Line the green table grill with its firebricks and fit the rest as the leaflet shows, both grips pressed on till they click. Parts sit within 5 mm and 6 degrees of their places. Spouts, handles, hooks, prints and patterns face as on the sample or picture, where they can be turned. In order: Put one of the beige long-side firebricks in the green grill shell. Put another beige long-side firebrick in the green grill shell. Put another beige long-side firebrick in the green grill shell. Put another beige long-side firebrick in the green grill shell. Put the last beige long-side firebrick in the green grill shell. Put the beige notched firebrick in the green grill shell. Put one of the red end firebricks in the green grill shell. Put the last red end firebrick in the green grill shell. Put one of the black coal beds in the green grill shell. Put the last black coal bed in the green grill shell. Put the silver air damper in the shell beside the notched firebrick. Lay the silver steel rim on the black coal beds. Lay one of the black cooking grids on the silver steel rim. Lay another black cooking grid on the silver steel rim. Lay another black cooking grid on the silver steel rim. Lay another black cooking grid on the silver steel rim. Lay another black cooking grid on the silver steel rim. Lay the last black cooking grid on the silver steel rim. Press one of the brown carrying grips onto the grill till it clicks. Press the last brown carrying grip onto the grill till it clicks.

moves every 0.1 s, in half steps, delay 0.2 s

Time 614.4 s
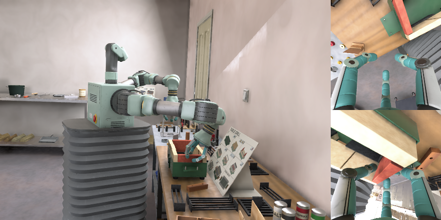C507 R535599595450587498505501400038t500467646i520514645m480514645e540535532 L512569701500600501507501400047t500532646i527484647m473484646e456507744

hold
Ri502500500m499500500
Ri501500500m499500500
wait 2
R498476500
R502456498t500504500i497498500m504498500
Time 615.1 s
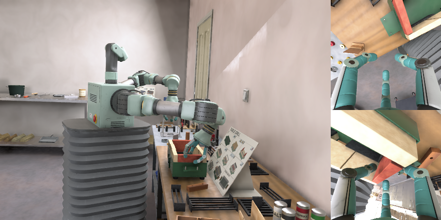C507 R535599595450587498505501400047t500468646i527516646m473516647e540535531 L512569701500600501507501400047t500532646i527484647m473484646e456507744

R519436489500500498500t500505500i496498500
R541426474500500494500i496498500m504497500
R570416456500500490500t500505500i496498500m504497500
R591408443501500488500t500505500i496498500m504498500
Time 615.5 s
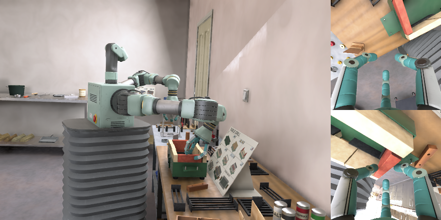C507 R537594594451587498505501400040t500472646i525514646m476514647e540532531 L512569701500600501507501400047t500532646i527484647m473484646e456507744

R603402433501500486500t500502500i499499500m501500500
R609400429501500484500t500505498i494496497m507496497
R608400425499500482500t500501500i498499500m501499500
R608402423499500482500t500503499i496497499m505497498
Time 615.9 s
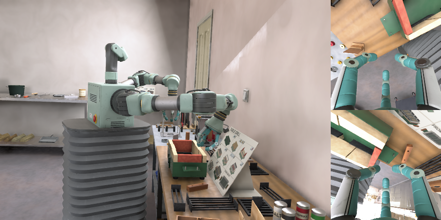C507 R551580586456590499505501400032t500476646i521513646m479512647e538524528 L512569701500600501507501400047t500532646i527484647m473484646e456507744

R606404419499500482500t500507498i492495497m509495496
R606404415499500480500t500498501i502501501m499501501
R604406411499500480500t500497501i503502502
R601410405499500478500
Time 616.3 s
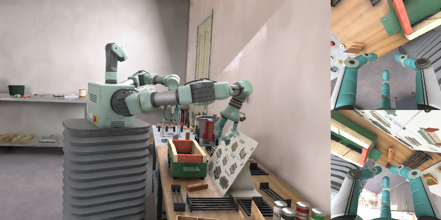C507 R569566574464593499505501400018t500482645i515508644m487508644e536515528 L512569701500600501507501400047t500532646i527484647m473484646e456507744

R595416395499498476500t500499501
R588424385499498474500
R574440370499498472500
R557456357501500470500m499500500
